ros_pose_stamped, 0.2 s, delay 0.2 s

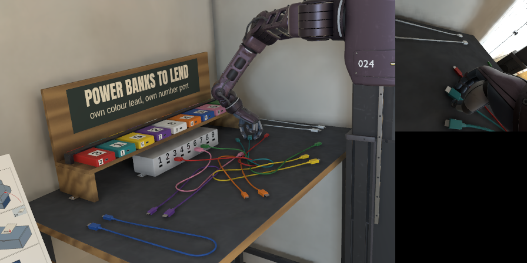R -151 -504 853, -6 -8 -100, -45 89 -4, 23, tips 12 21 104, 20 57 105, 5 57 105, -8 34 55, -18 33 50. Base. Camera 1118 241 1322, -76 -59 -29, -59 80 -9
pose: {position: {x: -0.1513, y: -0.5045, z: 0.8533}, orientation: {x: 0.229, y: -0.972, z: 0.030, w: 0.037}}
gripper: {position: 0.0228}
thumb: {thumb_x: 0.0120, thumb_y: 0.0214, thumb_z: 0.1041}
index: {index_x: 0.0204, index_y: 0.0567, index_z: 0.1052}
middle: {middle_x: 0.0054, middle_y: 0.0568, middle_z: 0.1049}
ring: {ring_x: -0.0081, ring_y: 0.0342, ring_z: 0.0552}
little: {little_x: -0.0182, little_y: 0.0331, little_z: 0.0498}
base: {forward: 0.0000, left: 0.0000, turn_left: 0.000}

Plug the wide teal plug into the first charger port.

pose: {position: {x: -0.1511, y: -0.5048, z: 0.8533}, orientation: {x: 0.229, y: -0.972, z: 0.031, w: 0.037}}
gripper: {position: 0.0145}
thumb: {thumb_x: 0.0130, thumb_y: 0.0254, thumb_z: 0.1041}
index: {index_x: 0.0204, index_y: 0.0517, index_z: 0.1052}
middle: {middle_x: 0.0054, middle_y: 0.0528, middle_z: 0.1049}
ring: {ring_x: -0.0081, ring_y: 0.0345, ring_z: 0.0553}
little: {little_x: -0.0179, little_y: 0.0333, little_z: 0.0491}
